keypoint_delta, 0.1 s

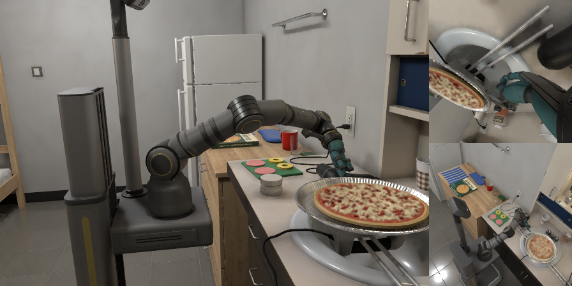R 372 315 964, 16 -11 -98, 19 98 -8, 0, tips 28 67 79, 25 93 102, 5 34 55. Base. Camera 493, -1 24 97, 100 3 0

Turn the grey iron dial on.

R508522472486494500486493498t500499501i500500500m500500500
